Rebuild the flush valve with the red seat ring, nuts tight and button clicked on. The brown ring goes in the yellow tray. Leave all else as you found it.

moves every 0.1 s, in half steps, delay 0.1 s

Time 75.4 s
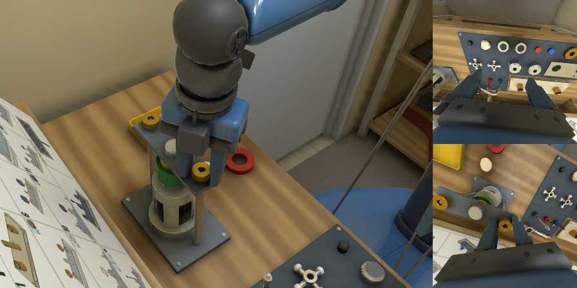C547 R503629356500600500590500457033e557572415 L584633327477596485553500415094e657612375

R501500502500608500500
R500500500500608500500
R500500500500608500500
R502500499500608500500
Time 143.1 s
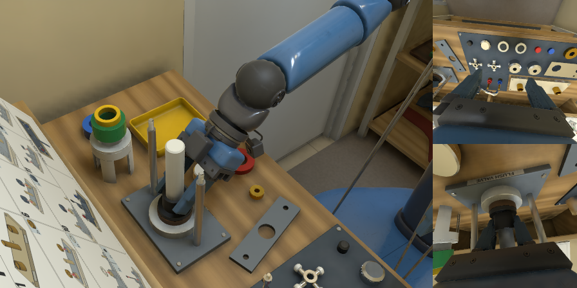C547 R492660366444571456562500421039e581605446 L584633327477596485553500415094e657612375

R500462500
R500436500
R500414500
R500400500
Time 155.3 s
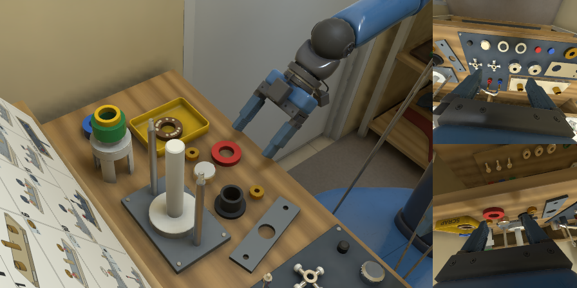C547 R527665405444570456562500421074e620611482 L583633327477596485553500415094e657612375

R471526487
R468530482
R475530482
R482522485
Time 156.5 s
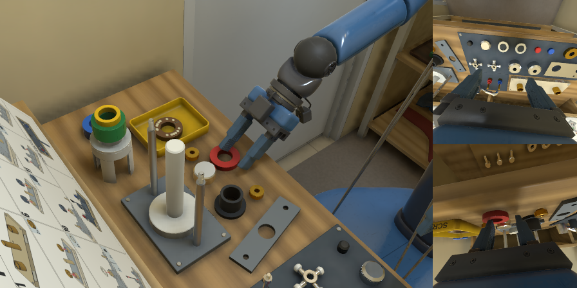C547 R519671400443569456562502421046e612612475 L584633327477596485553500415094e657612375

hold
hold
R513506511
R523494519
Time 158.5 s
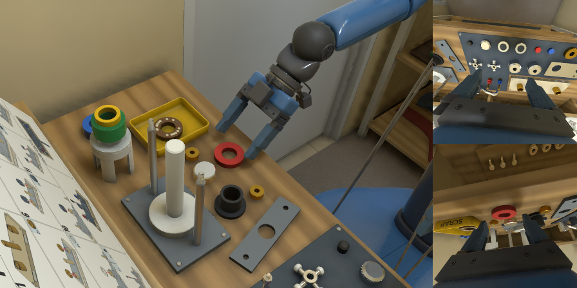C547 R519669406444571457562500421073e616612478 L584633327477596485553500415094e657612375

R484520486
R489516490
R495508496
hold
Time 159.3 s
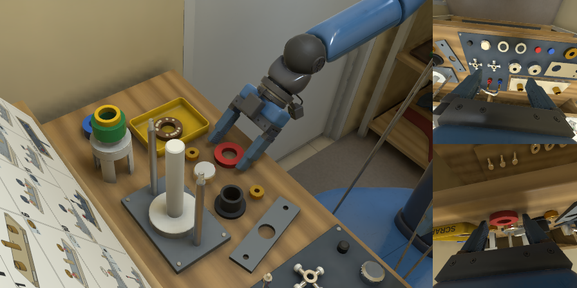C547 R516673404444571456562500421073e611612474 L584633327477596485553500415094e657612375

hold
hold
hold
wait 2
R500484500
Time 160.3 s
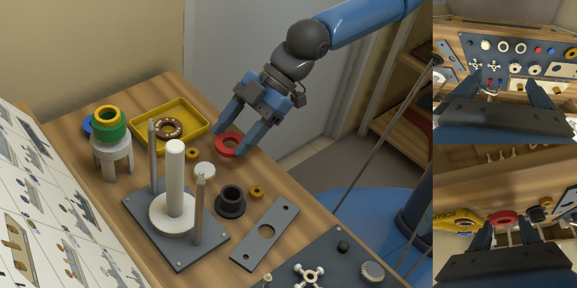C547 R516663403444571457562500421055e612612475 L584633327477596485553500415094e657612375

R480404470
R474408462
R468412452
R464418445
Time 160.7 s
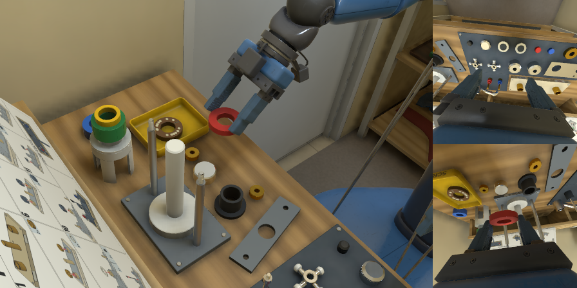C547 R511642395444571457562500421055e607612471 L584633327477596485553500415094e657612375

R461424440
R457432433
R454440428
R454454425
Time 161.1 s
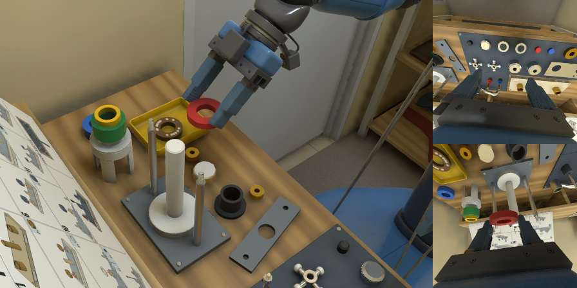C547 R501625381444571457562500421055e593610459 L584633327477596485553500415094e657612375

R454470428
R464498445
R478520464
R491526485
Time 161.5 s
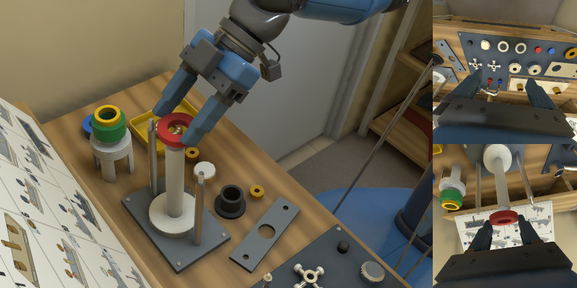C547 R492622367444571457562500421055e580604446 L583633327477596485553500415094e657612375

R498520497
R501516502
R501514502
R500510500
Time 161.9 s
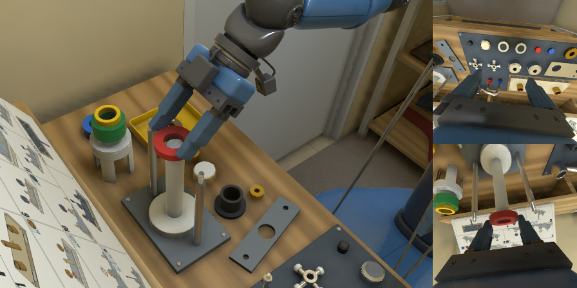C547 R492626366444571456562500421055e580604445 L584633327477596485553500415094e657612375

hold
hold
hold
R500520500
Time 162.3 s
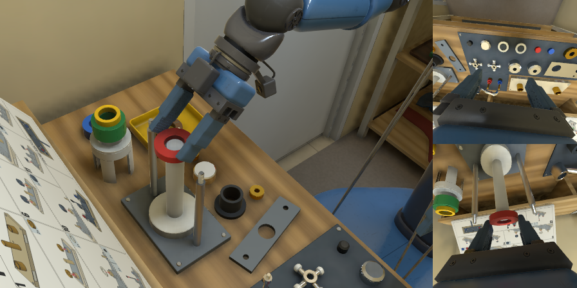C547 R492627366444571457562500421055e580604445 L584633327477596485553500415094e657612375

R500542500
R497564499
R499576498
R499582498
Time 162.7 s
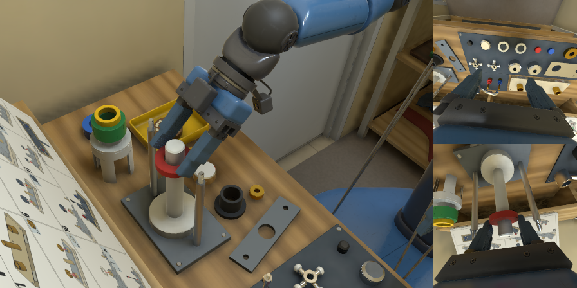C547 R492637366444571457562500421055e581605446 L584633327477596485553500415094e657612375

R499582498
R499580498
R499576498
R499562498
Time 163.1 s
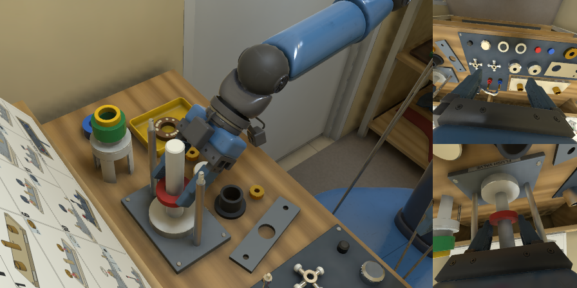C547 R492655366444570456562500421055e582605447 L584633327477596485553500415094e657612375

R499546498
R500534500
R500524500500500500516
R500512500
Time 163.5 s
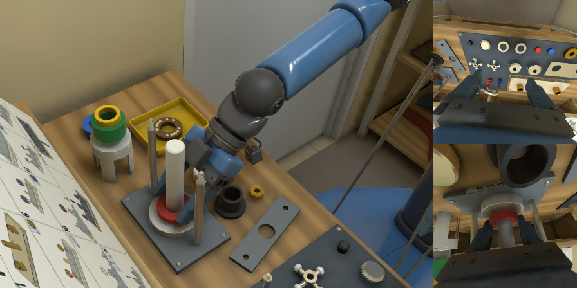C547 R492665366444571456562500421055e580604446 L584633327477596485553500415094e657612375

R499504498
hold
hold
hold
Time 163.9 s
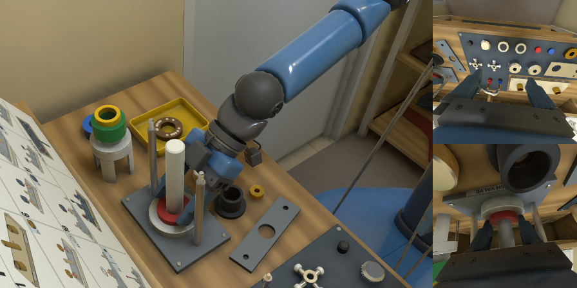C547 R492666366444570456562500421055e580604445 L584633327477596485553500415094e657612375

hold
hold
hold
hold
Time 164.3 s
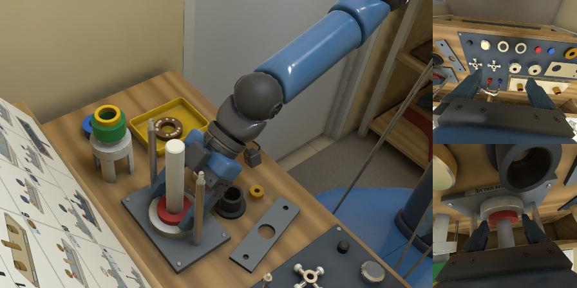C547 R492666366444571456562500421071e580604445 L583633327477596485553500416094e657612375

R512486512
R524470520
R540456532
R554446539500500500485
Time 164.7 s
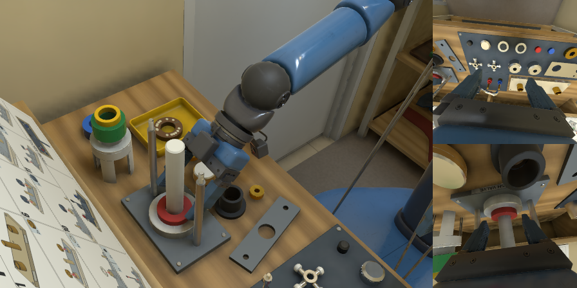C547 R495661369444571456562500421071e583606448 L583633327477596485553500415094e657612375

R570456542
R582476542
R586504537
R583526529
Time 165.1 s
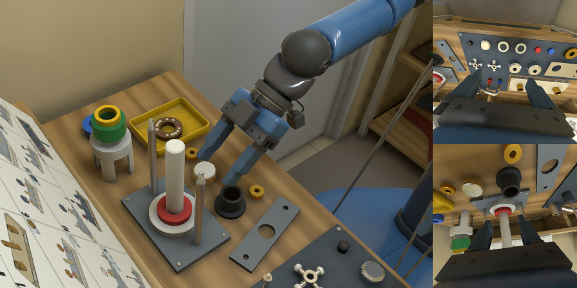C547 R512653378444571456562500421056e597611461 L584633327477596485553500415094e657612375

R562538516
R535542504
R510534494
R496522493
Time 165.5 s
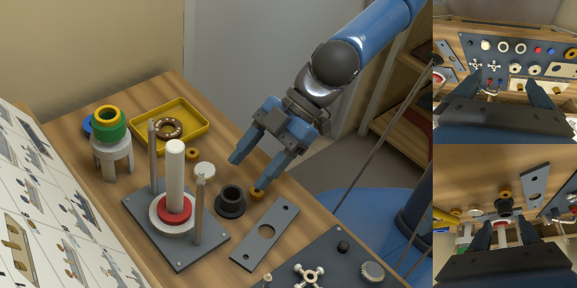C547 R523661381444571456562500421056e605612469 L584633327477596485553500415094e657612375

R494510494
hold
hold
hold
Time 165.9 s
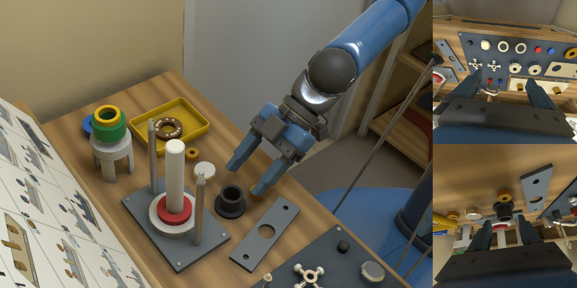C547 R522663380444571456562500421056e604612468 L583633327477596485553500415094e657612375

R489514490
R477526481
R474530481
R478528483
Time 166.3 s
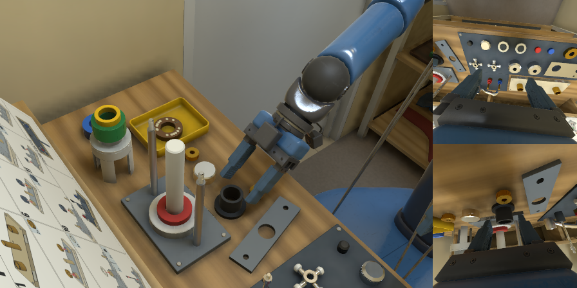C547 R519666377444571456562500421056e602612465 L584633327477596485553500415094e657612375

R483522487
R488516491
R495508496
hold
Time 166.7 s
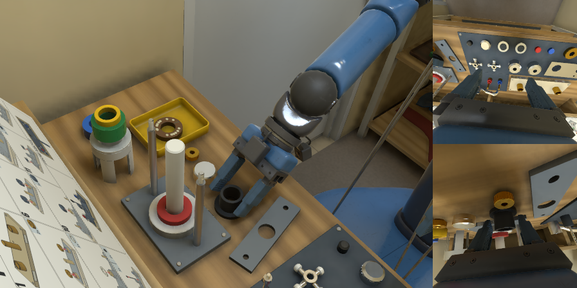C547 R515671374444571456562500421056e598611460 L584633327477596485553500415094e657612375

hold
R500502500500500500471
hold
R500500500
hold
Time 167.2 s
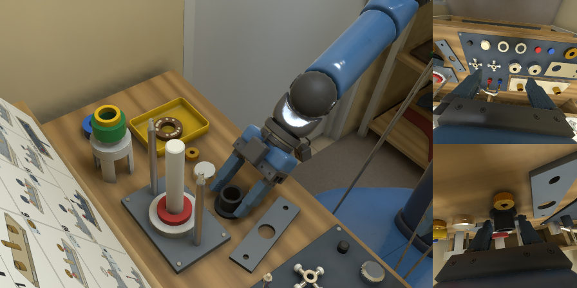C547 R515671374444571456562500421056e598611460 L584633327477596485553500415094e657612375

hold
hold
hold
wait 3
R500482500
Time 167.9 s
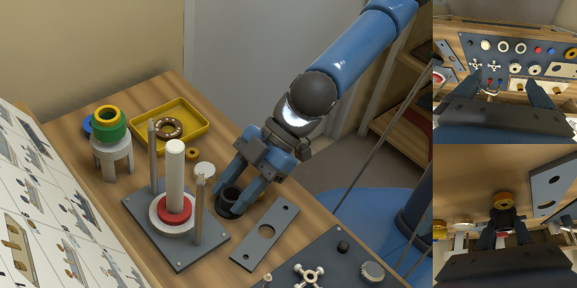C547 R515671374444571456562500421039e598611460 L584633327477596485553500415094e657612375

R500462500
R501436502
R502414503
R500400504
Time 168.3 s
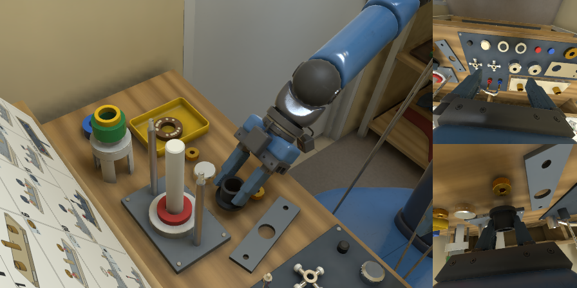C547 R515663375444571456562500421039e599611461 L584633327477596485553500415094e657612375

R496394505
R489392505
R480394503
R465402493
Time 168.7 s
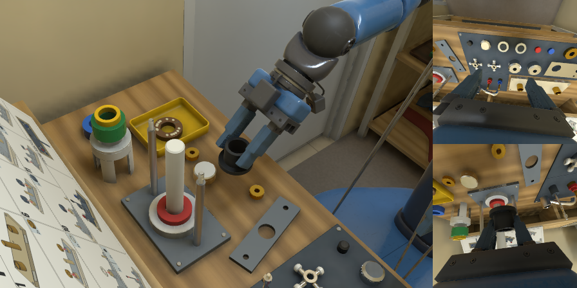C547 R515639376444571456562500421039e599611461 L584633327477596485553500415094e657612375

R447412483
R430434470
R419460463
R429492464
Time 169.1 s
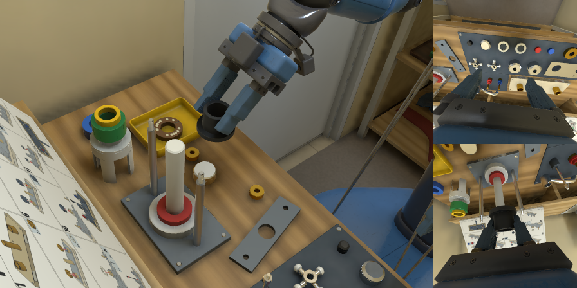C547 R504620372444571456562500421039e588608451 L584633327477596485553500415094e657612375

R448516473
R475524485
R493522497
R501518502
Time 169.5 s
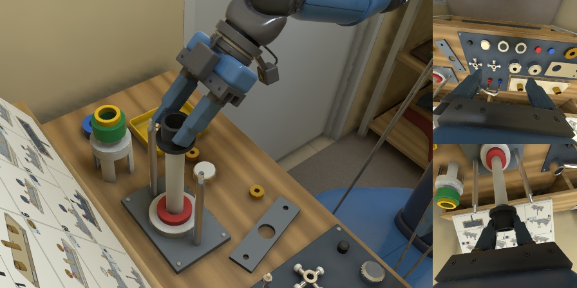C547 R492621366444571456562500421039e579604444 L583633327477596485553500415094e657612375

R501516502
hold
hold
hold
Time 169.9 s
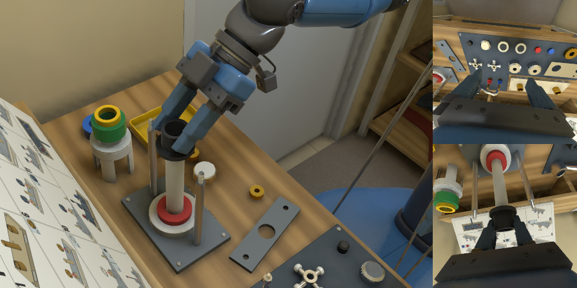C547 R492624366444570456562500421039e580604445 L584633327477596485553500415094e657612375

hold
R502518499
R502540499
R501558502
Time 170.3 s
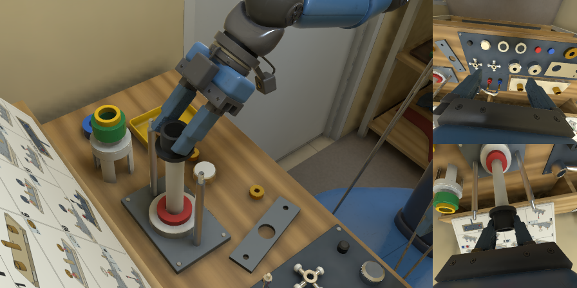C547 R492626366444571456562500421039e580604445 L584633327477596485553500415094e657612375

R501570502
R501578502
R500576500
R500574500
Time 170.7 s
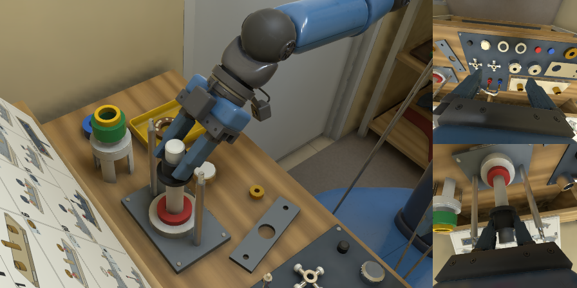C547 R492641366444571456562500421039e582605447 L584633327477596485553500415094e657612375

R503570501
R503556501
R500540500
R500528500
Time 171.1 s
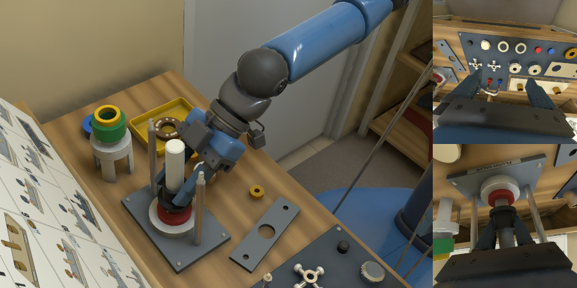C547 R492656366444570456562500421039e582605447 L584633327477596485553500415094e657612375

R501522502500500500515
R501512502
hold
hold
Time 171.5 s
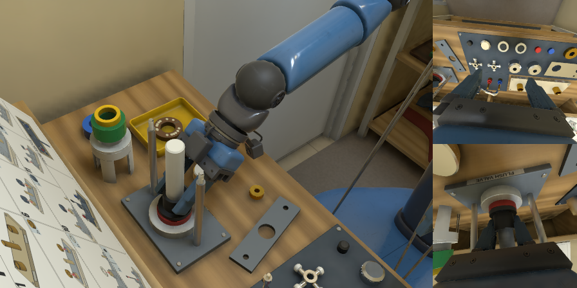C547 R492661366444570456562500421039e581605446 L584633327477596485553500415094e657612375

hold
hold
hold
hold
R512486509
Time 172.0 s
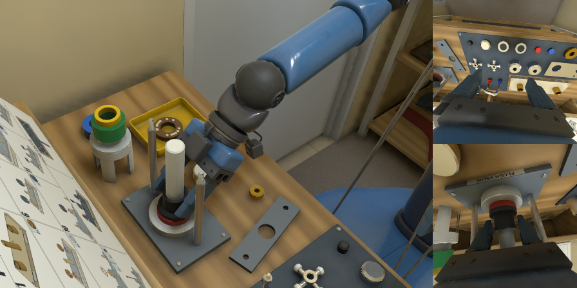C547 R492661366444571456562500421054e581605446 L584633327477596485553500415094e657612375

R524470520
R535454530
R539446542500500500518
R525452560
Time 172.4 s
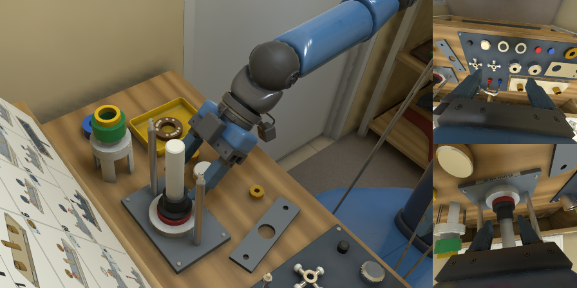C547 R498653371444571456562500421054e586607451 L583633327477596485553500415094e657612375

R502464576
R477480585
R460496588
R449508585
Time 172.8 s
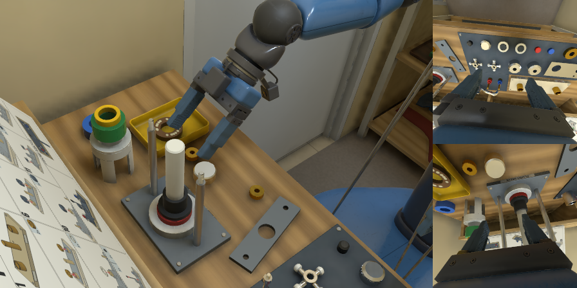C547 R496646388444571456562500421072e593610461 L584633327477596485553500415094e657612375

R442514582
R439520577
R437524573
R434528568
